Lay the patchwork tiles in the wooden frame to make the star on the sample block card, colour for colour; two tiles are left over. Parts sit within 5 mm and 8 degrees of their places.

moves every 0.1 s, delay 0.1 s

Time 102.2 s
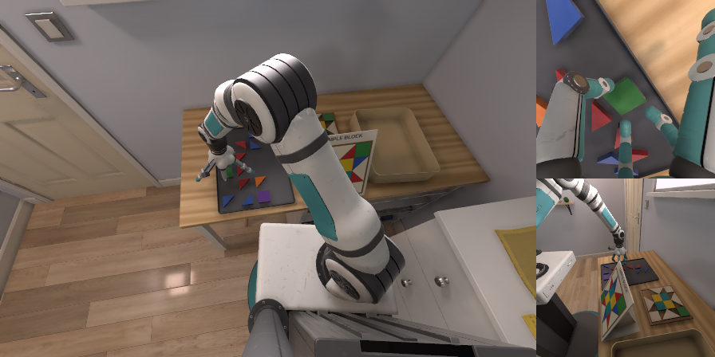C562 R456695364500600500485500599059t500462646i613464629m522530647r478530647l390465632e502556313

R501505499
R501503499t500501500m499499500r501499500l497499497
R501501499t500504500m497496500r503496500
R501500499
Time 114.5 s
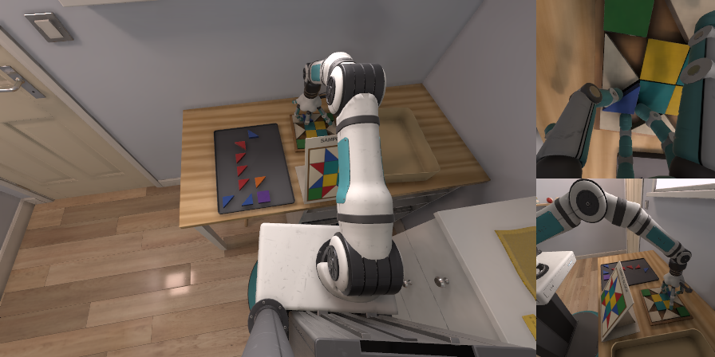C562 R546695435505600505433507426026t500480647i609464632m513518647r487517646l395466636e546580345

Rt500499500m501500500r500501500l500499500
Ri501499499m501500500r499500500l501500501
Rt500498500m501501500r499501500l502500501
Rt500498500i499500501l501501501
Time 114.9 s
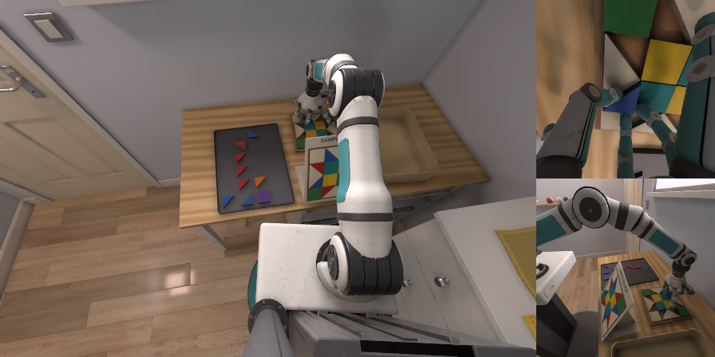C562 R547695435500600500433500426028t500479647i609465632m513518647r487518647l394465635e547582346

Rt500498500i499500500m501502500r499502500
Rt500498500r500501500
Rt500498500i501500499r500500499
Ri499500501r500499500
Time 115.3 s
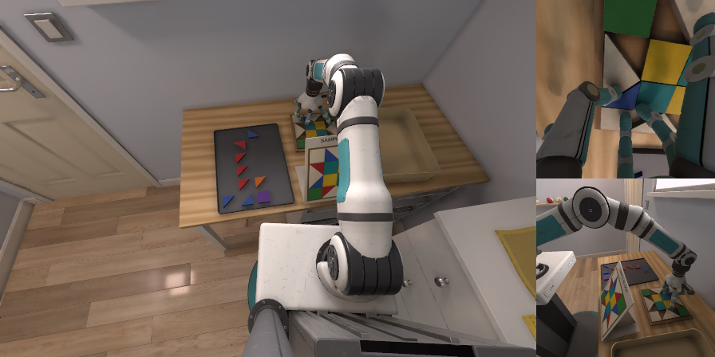C562 R547695435500600500433500426031t500477647i608465633m514519647r486519647l395466636e547582346

hold
Rt500501500
Rt500501500i500500501
hold
R501496499i502500499
R500492498
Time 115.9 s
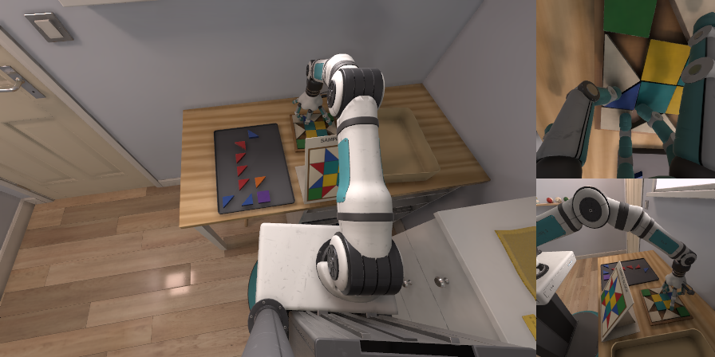C562 R547695435500600500433500426031t500477647i608464633m514520647r486519647l395466636e547582346

R495488497t500499500i503499498l497499497
R487487494500499500500i503499497m500499500l495498495
R473488490i503499497r500501500l494498494
R459491486500498500500l494498495
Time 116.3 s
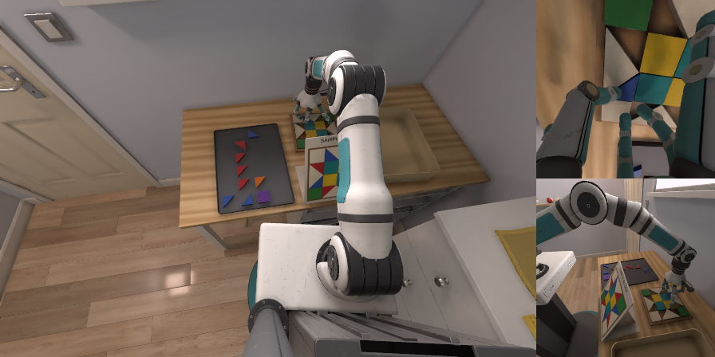C562 R545692435500600500433500426032t500477647i610464632m514520647r486519647l394466635e546579344

R448493482500498500500i504499496
R442495479500498500500
R439497478500497500500
R439499479499497500500
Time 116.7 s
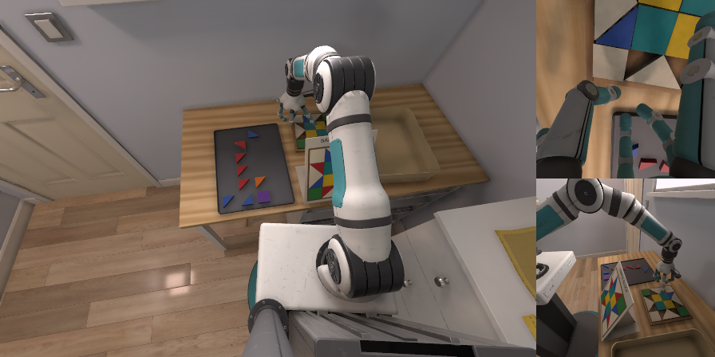C562 R523688428500600501435501424032t500476647i610464632m514519647r486519647l387463629e536572341

R440501479499497501500i503499497
R441503479500497501500
R446505480
R453507483500498500500i504499496
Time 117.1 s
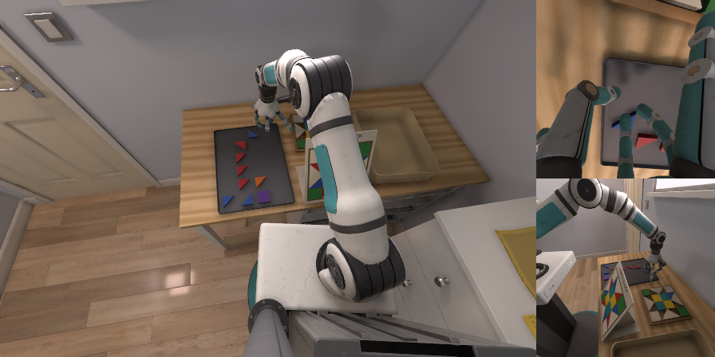C562 R500689420500600500439500421032t500476647i610464632m514519647r486519647l388463629e523571337

R468509488
R482510493500499501500
R493506497
hold
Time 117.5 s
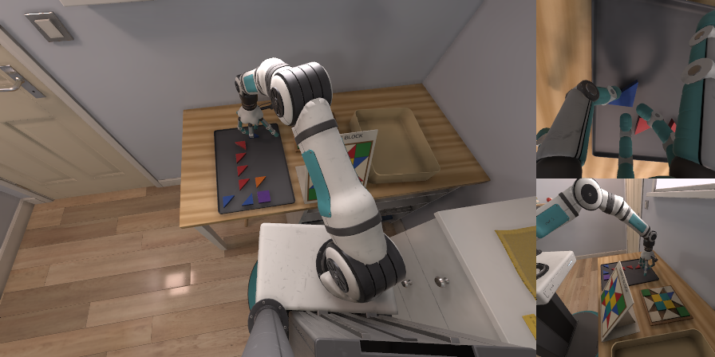C562 R482693414501600500441501419032t500476647i611464631m514519647r486519647l388463629e516574336

hold
hold
R501502499500501500500
R501506499500502500500
R501508499
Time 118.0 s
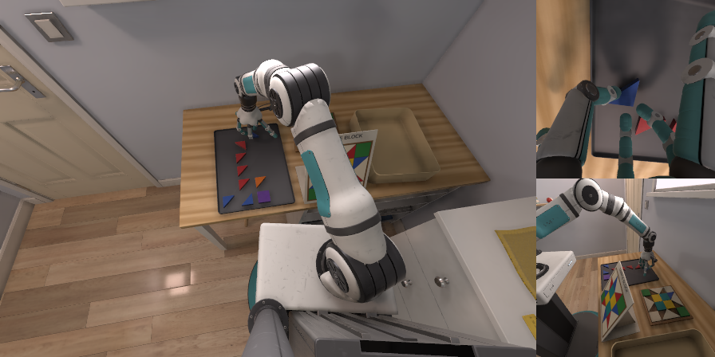C562 R481694414500600500440500420032t500476647i611464631m514519647r486519647l388463629e515575336

R501507499
R501505499
R501503499t500502500i502499498m498498500r501498500
R501501499t500506500m496496500r503496500
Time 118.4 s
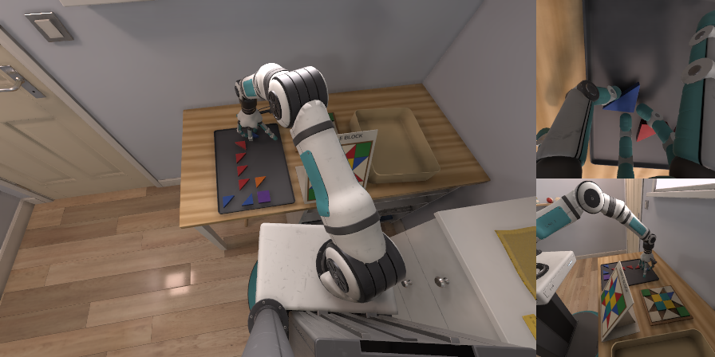C562 R481698414500600500439500420032t500476647i611464631m514519647r486519647l388463629e515577337

R501500499r503496500
Rt500506500m496495500r503496500
Rt500502499m499498499r501498499
Rt500502498i499500500m499498498l501501501
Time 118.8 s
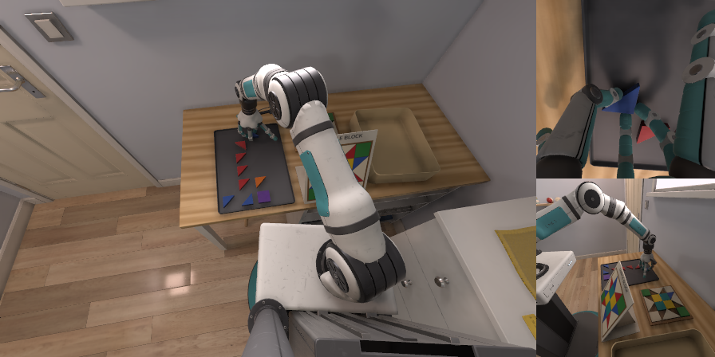C562 R481698414500600500439500420026t500480648i611464631m512517648r488517648l388463629e515577337

Rl502501502
Ri499500501l502501502
hold
R501498499
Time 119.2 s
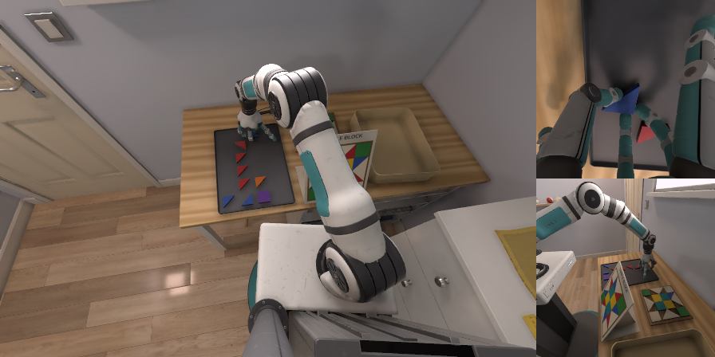C562 R481699414500600500439500420026t500479647i607465634m512517647r487517647l389464631e515577337

R500495499
R500490499
R501487499
R504487499500502500500
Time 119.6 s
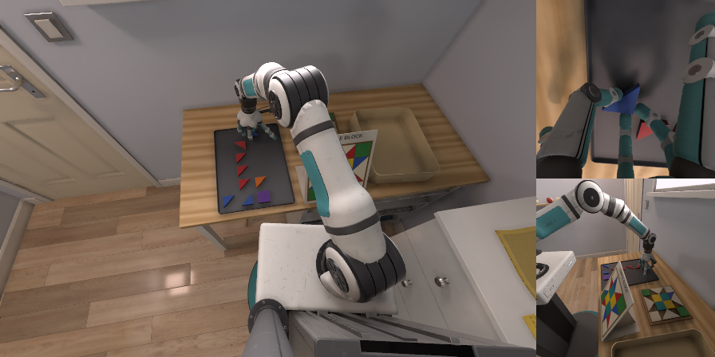C562 R481696414500600500439500420026t500479647i610464632m512517647r487517647l390464632e515576337

R510489500500505500500
R521491503500510500500
R535493506500517500500
R547493508500524500500
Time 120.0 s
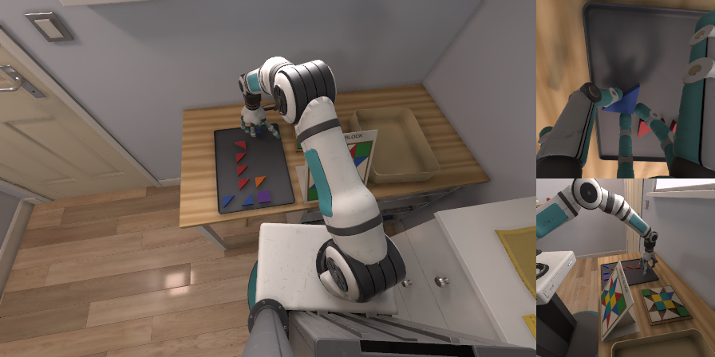C562 R487692415500600500431500428026t500479647i610464632m512517647r487517647l390464632e518573336

R556495509500528500500
R561496510500531500500
R562496510500532500500
R562497510500531500500
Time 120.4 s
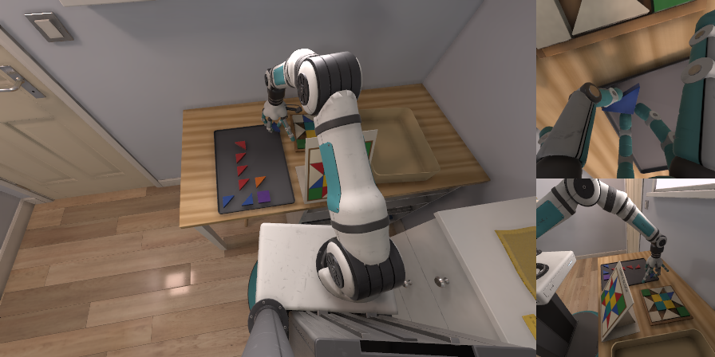C562 R511691419500600500407500463026t500479647i610464632m512517647r487517647l390464632e528569337

R562498510500531500500
R562499510500532499500
R562499510500532499500
R562500511500531500500
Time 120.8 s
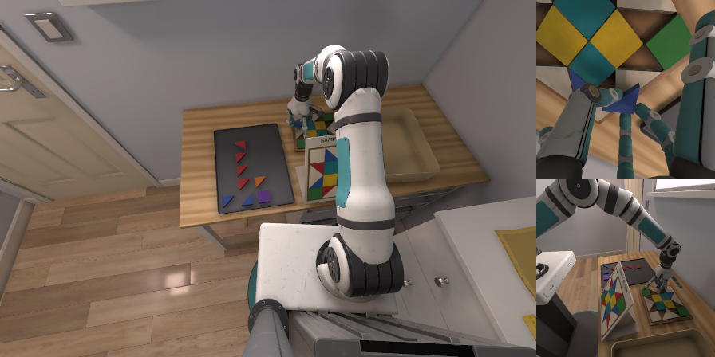C562 R537690424500600500401500510026t500479647i610464632m512517647r487517647l390464632e541569339

R561501511500531500500
R558502510500529499500m498499500r502499499l501500501
R552503508500526499500
R540504506501520500500
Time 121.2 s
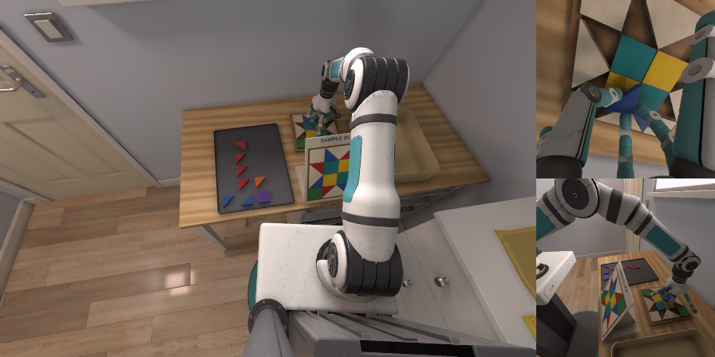C562 R563691428500600499415500552026t500479647i610464632m512517647r488517647l390464632e553574342

R526506503501513500500
R514504501500507499500
R505501500
hold
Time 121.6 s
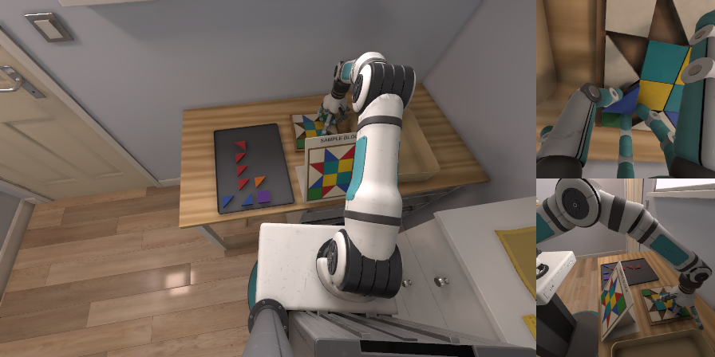C562 R572693430500600500425500567026t500479647i610464632m512517648r488517647l391464632e559578343

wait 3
R499500499
hold
hold
Rt500502499m499498498
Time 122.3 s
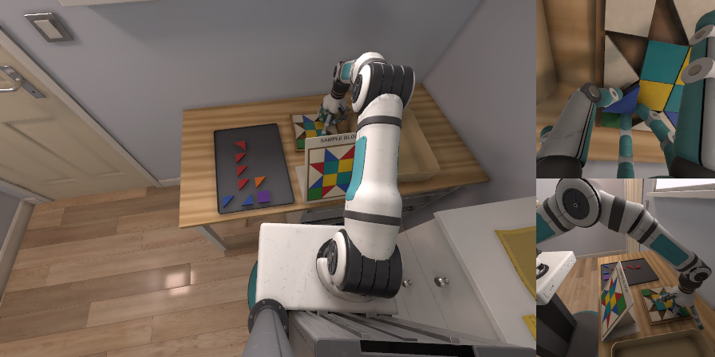C562 R572694430500600500425501566026t500479647i610464632m512517648r488517647l391464633e559578343

hold
hold
R500499499498501497500
R500500499495502494500
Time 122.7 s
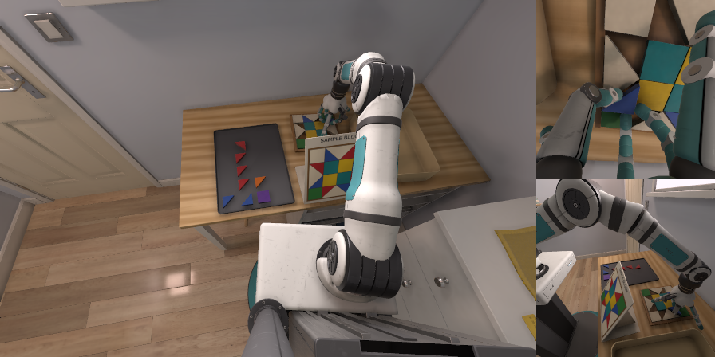C562 R572694430500600500425501566026t500479647i610464632m513517647r488517647l391464633e559578343

R499502500495501494500
R499502500496500495500
R499500501498500497500
R499500501
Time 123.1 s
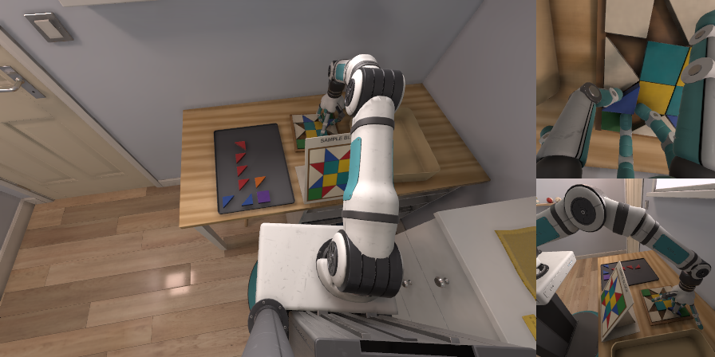C562 R572695430508599493427511567026t500479647i610464632m513517647r488517647l391464633e557582345

R500500500501500502500
R501500498503500504500
R502500497505500506500
R503501497506500507500t500501500m499499500
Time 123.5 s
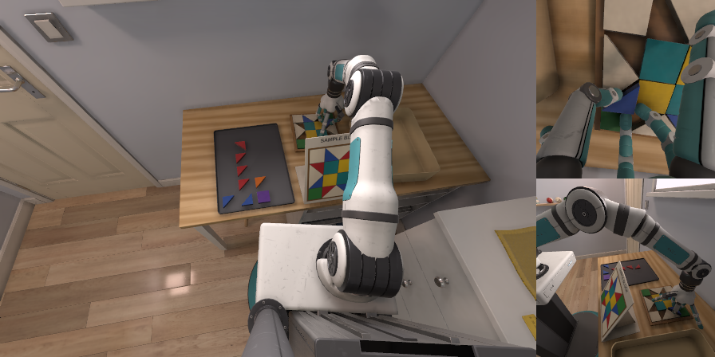C562 R572695430506600494427509567026t500479647i610464632m513517646r488517647l391464633e557582345

Rr500499500
Rt500499500m500501500r499500500
R500500499501500500500
Rt500499500m501501500r499501500
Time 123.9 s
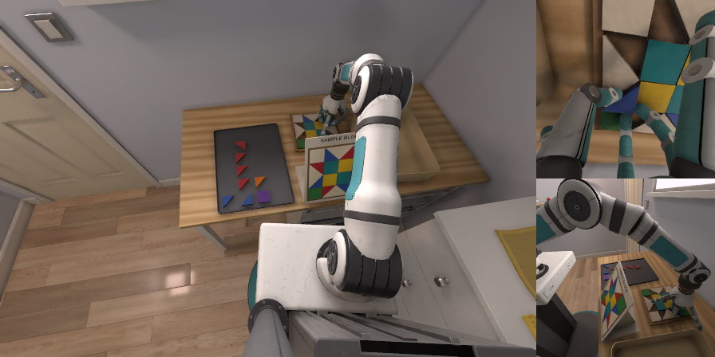C562 R572695430500600500426501568027t500479647i610464632m513517647r488517647l391464633e559579344

Rt500498500m501501500r499502500
Rm501502500
Rt500497500m502502500r499502500
hold
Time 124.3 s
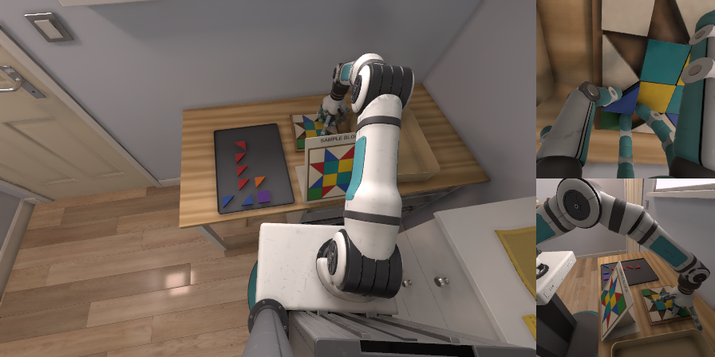C562 R572695430500600500426500568029t500478647i610464632m513518646r487518647l391464633e559579344

hold
Rm501501500
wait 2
R500496499
R499492499m499500500
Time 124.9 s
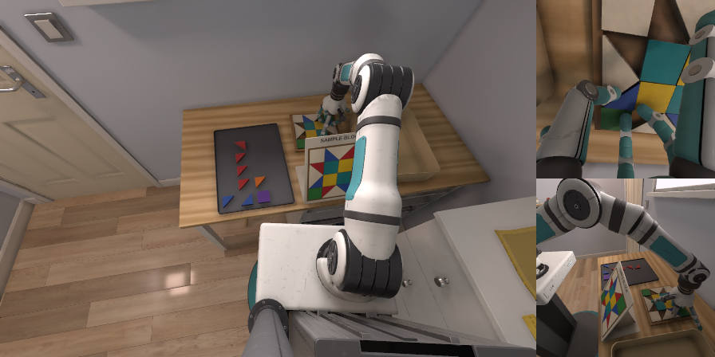C562 R572695430500600500426500568032t500476646i610464632m515520646r486519646l391464633e559579344

R495489497i501500499m499499500l499500499
R487489493i502500498l498499498
R473490487500499500500t500501500r500499500l497499497
R460492481i504499497
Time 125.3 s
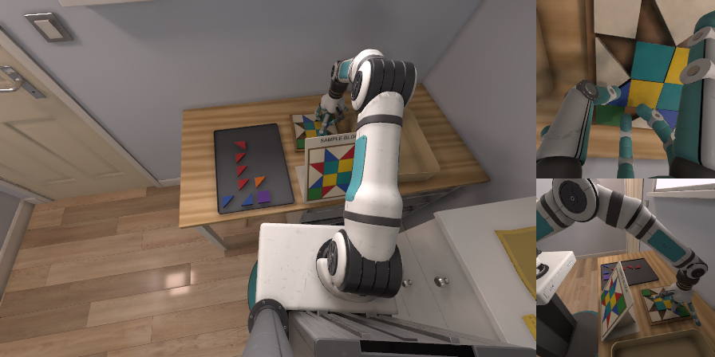C562 R568692428500600500426500567032t500475647i609465633m514519646r486520647l391464633e557575342

R449493476500498500500l496499496
R443494473
R440495472499498501500
R440496472499498501500
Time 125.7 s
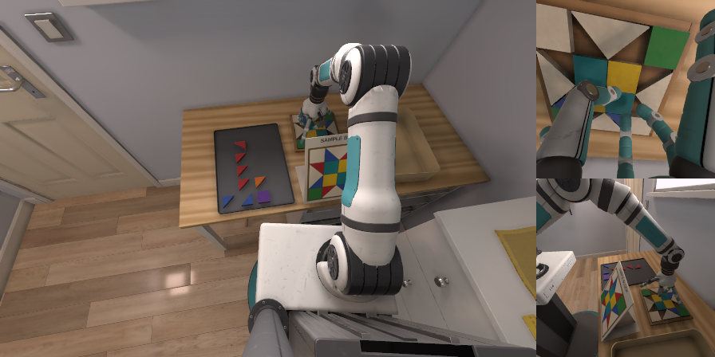C562 R545689418501600501425500566031t500476647i612464630m514519646r486519647l390464632e548565337

R440498472500498501500l497499497
R440498472
R440499471500498500500l496499496
R440500472499498500500
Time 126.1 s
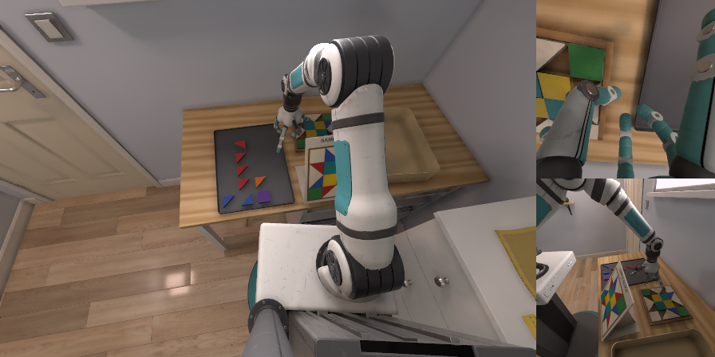C562 R519688407500600501423500564031t500476647i613464629m514519646r486519647l390464632e535559332

R440501472499498501500
R440502472500498501500
R440503472500498501500
R441503472
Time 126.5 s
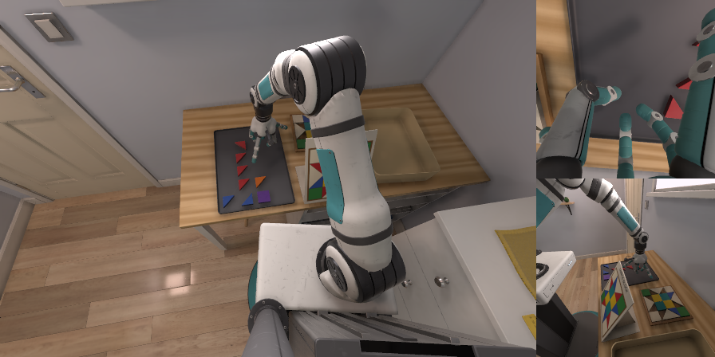C562 R492689395501600500421500561031t500476647i613464629m514519646r486519647l389464631e523557326

R447505474500498501500
R455506478
R469507485
R482507491
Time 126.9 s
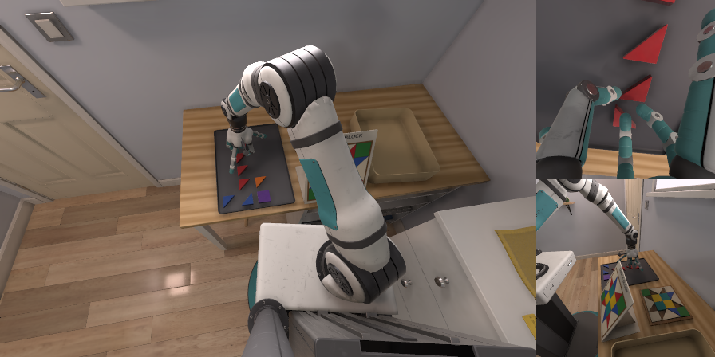C562 R471692385500600500420500560031t500476647i613464629m514519646r486519647l389464631e512559322

R493505496
hold
R501499499500499500500
hold
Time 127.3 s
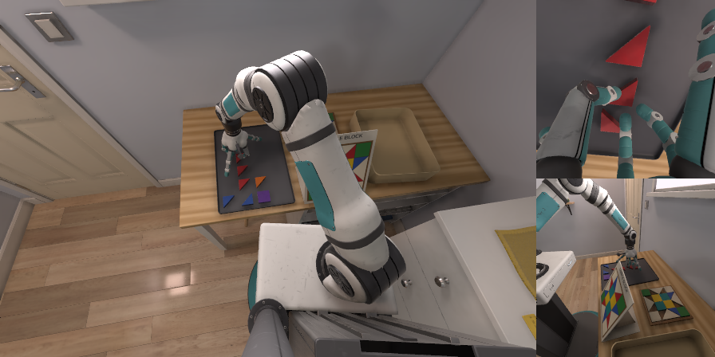C562 R468694384500600500420500560031t500476647i613464629m514519646r486519647l389464631e509560322

hold
R501502500500501500500
R501506500500502500500
R501508499
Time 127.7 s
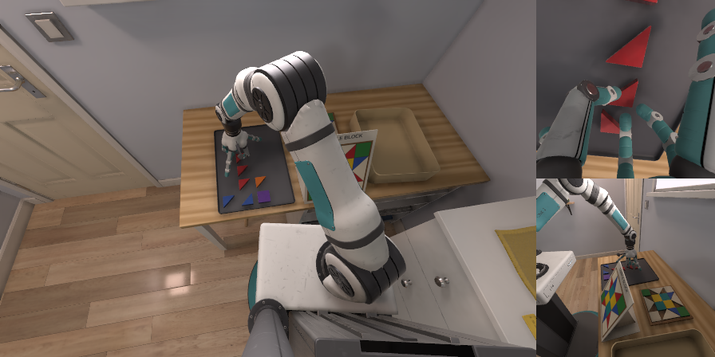C562 R468695384500600500420500560031t500476647i613464629m514519646r486519647l389464631e508561323

R501507499
R501505499
R501503499t500502500m499499500r501499500l498499498
R501501499t500505500m497497500r503496500
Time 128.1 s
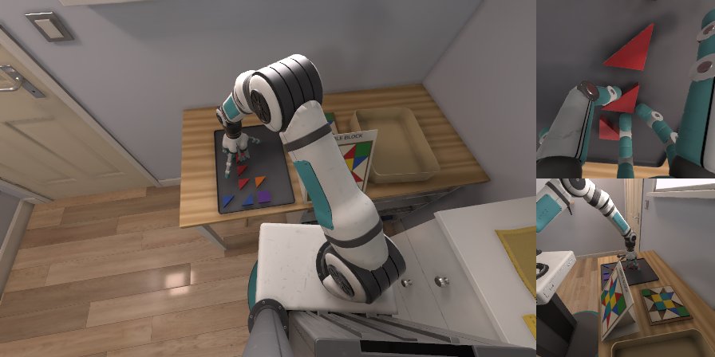C562 R468698384500600500420500560031t500476647i613464629m514519646r486519647l389464631e508563324

R501500499t500505500
Rt500505500m497496500r503496500
Rt500502499m499499499r501499499
Ri497501502r501498498l500500499
Rt500502498i496501503l501500500
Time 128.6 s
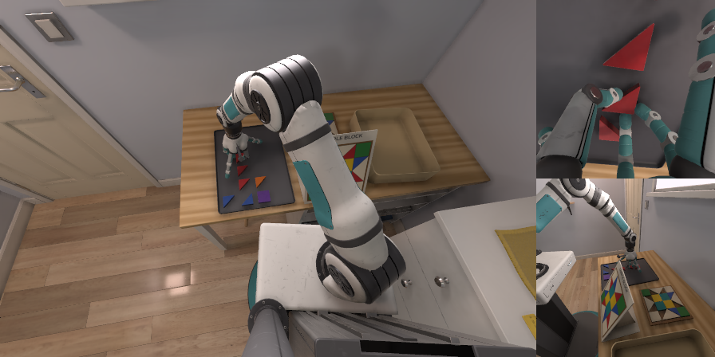C562 R468699384500600500420500560026t500480648i613464629m512517647r488517648l389464631e507563324

Ri496501504
Ri498500502l499500499
R501497499i498501502r501499499
R501495499i499500500
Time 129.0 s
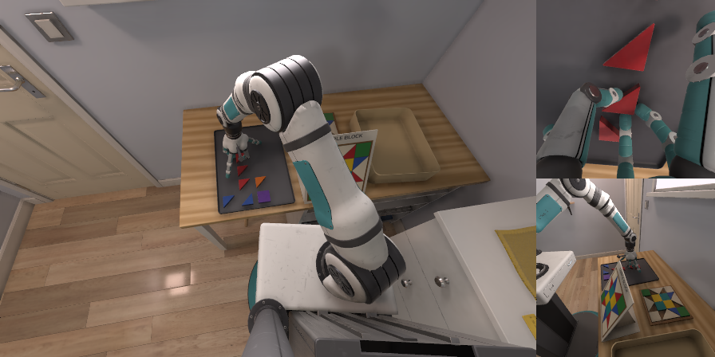C562 R468699384500600500420500560026t500480647i610464632m513517646r487517647l394465635e507563324

R501491499
R501487499
R503486501500502500500
R508489504500505500500
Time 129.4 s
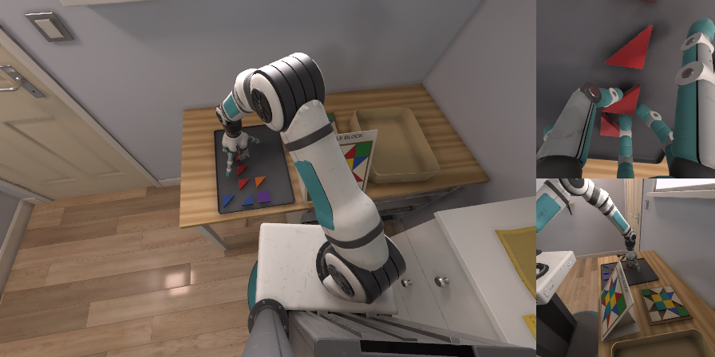C562 R468696384500600500420500560026t500480647i605466636m513517646r487517646l394466635e508561323

R519491511500512501500
R532492519500521501500
R544493526500528500500
R552495530500533500500
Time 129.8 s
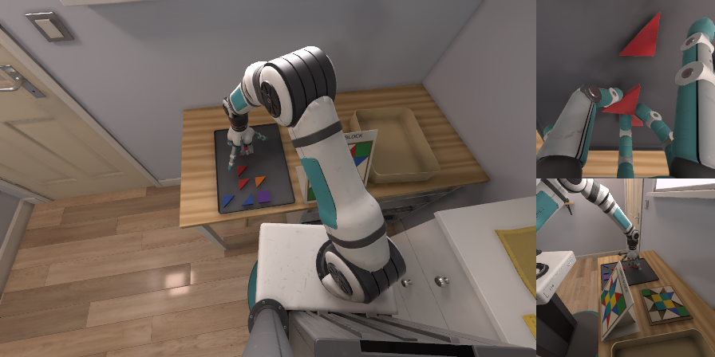C562 R476692389500600500433500574026t500480647i605466636m513518646r487517646l394466635e513559324

R556496533500536500500
R557497534500537499500
R557498534500537499500
R557499534501537500500
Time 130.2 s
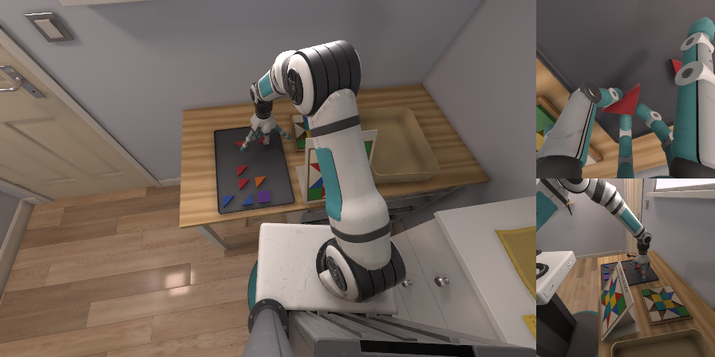C562 R495690401499600500472500596026t500480647i605466636m513518646r487517646l394466635e524561330

R558499534501537500500
R557501533500537499500
R553502532500535499500
R548503529501531500500
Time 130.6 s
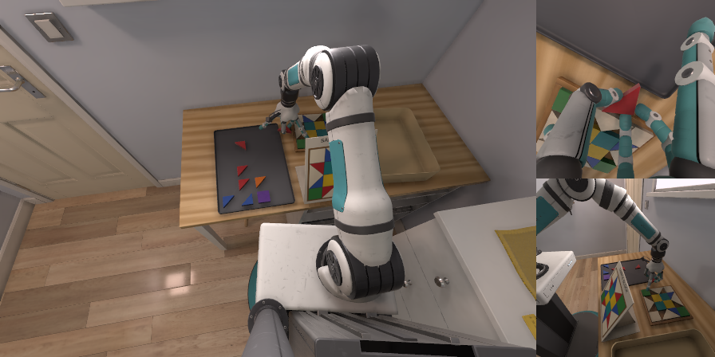C562 R523691417500600499534501594026t500480647i605466636m513518646r487517646l394466635e536566337

R538504522501524500500
R524505513501515500500
R512505506501508499500
R505502502
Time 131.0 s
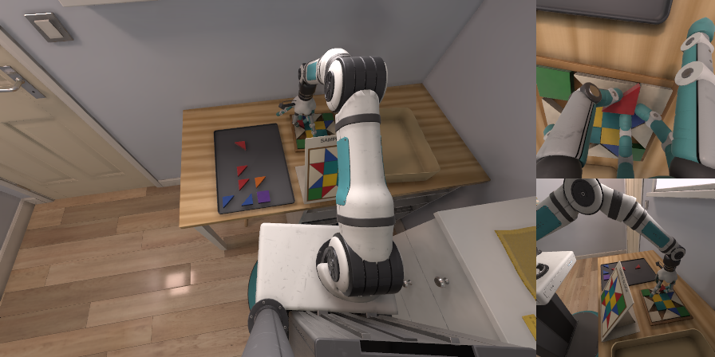C562 R539693427499600500565501576026t500480647i605466636m513518646r487517646l394466635e543574342

hold
hold
hold
R500499499497500503500
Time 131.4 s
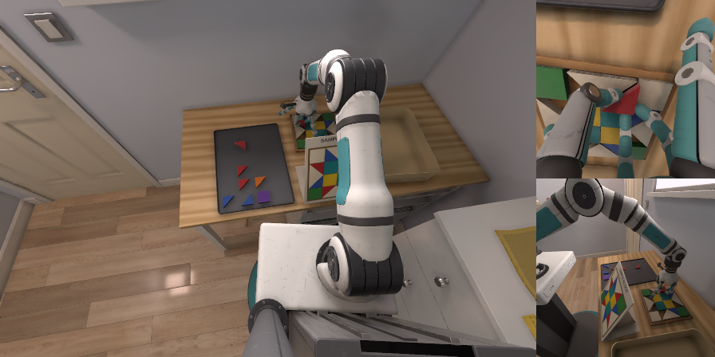C562 R540694428500600500567500574026t500480647i605466636m513518646r487517646l394466635e544575343

R501500498494501506500
R502502499493501506500
R502502500495500505500
R502500501
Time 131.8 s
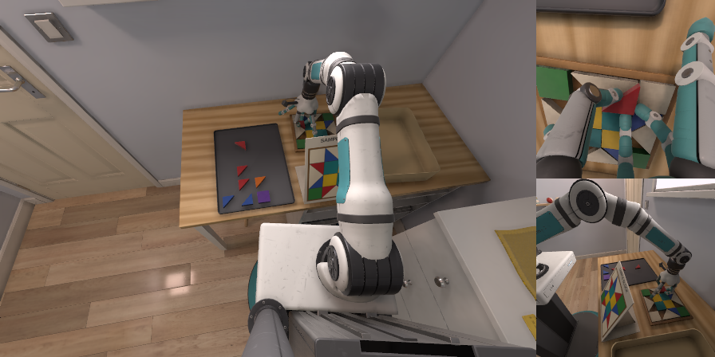C562 R540695428493599492567510573026t500480647i605466636m513518646r487517646l394466635e545579344

R503499501
R502499500501500498500
R500500499504500496500
R499500497506500495500
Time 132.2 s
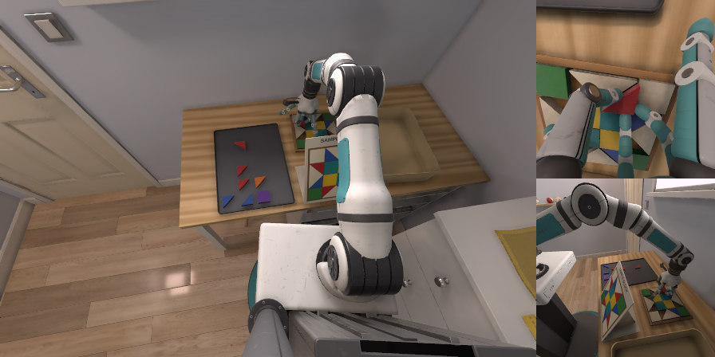C562 R540695428494600493567510573026t500480647i605466636m512517646r487517646l394466635e546580345

R499500497507500495500i504499497r501499500l498499498
R500500498t500501500i501500499l499500499
Rt500499500i500500501m500501500r500501500l499500500
Ri499500501m501501500r499501500l499500499
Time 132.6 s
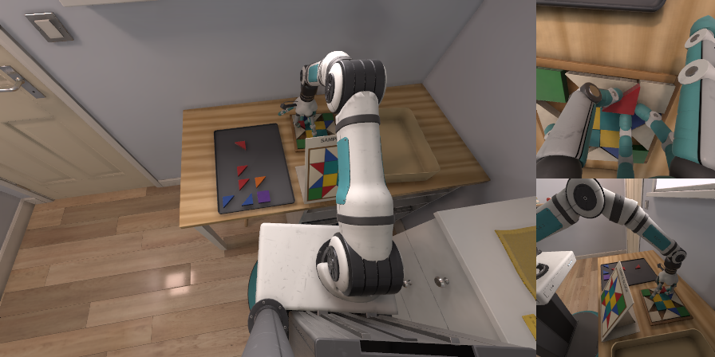C562 R540695428499600500568501574027t500479647i606465635m513518646r487517647l395466636e544576343

Rt500499500i498500501
Rt500498500i499500500m501501500r499502500l499500500
Rm501502500r498502500l499500500
Rt500497500m501501500r498502500
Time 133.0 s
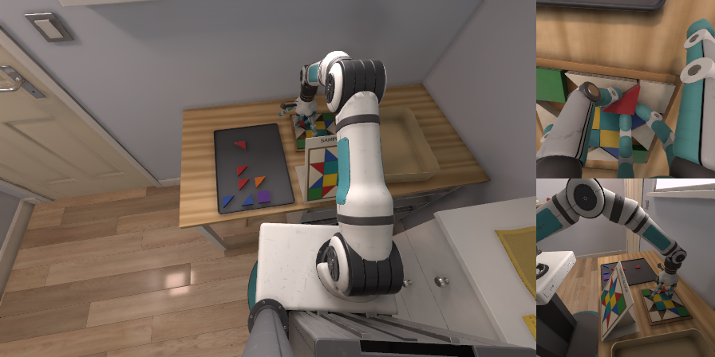C562 R540695428499600500568501574029t500478647i604466637m513519646r487518646l393466635e544576343

Ri502500499r499501500
Ri502499499
hold
Ri499500501
Rl501500500
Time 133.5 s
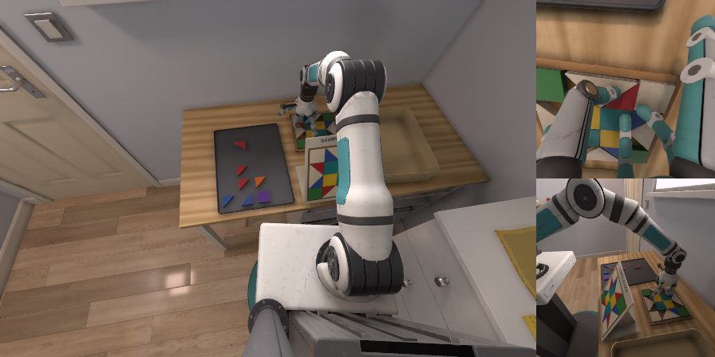C562 R540695428499600500568501574032t500476646i607465635m514519646r486520646l394466635e544576343

hold
Rl500499500
R501500499500500499500
hold
R501500499
